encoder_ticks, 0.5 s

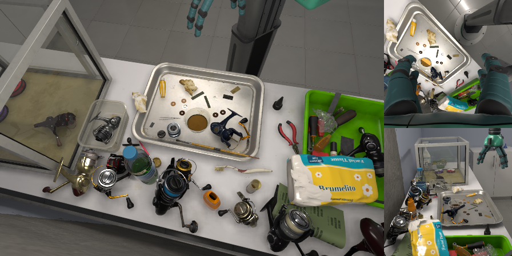R joints 95 23 135 3 21 172, 35 -333 274, 2 0 -100, 0 100 0, 126, tips 18 -74 147, 18 74 147, -18 74 147, -18 -74 147. Torso joints 910. Camera 456 -666 681, -38 21 -90, 54 84 -3
3128,2314,3586,2077,2292,4010,126,18,-74,147,18,74,147,-18,74,147,-18,-74,147,910

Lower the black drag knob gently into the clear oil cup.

3128,2312,3585,2077,2294,4010,126,18,-74,147,18,74,147,-18,74,147,-18,-74,147,885
